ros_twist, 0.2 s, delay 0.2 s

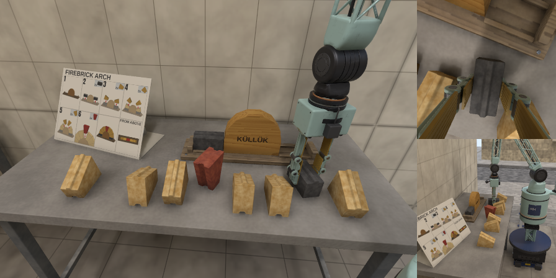R 180 -420 46, 0 0 -100, -97 -23 0, 54. Camera 432 148 514, 8 -84 -53, -100 -9 0

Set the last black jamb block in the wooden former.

twist: {linear: {x: -0.002, y: -0.055, z: 0.087}, angular: {x: 0.05, y: -0.12, z: 0.70}}
gripper: {position: 0.041}
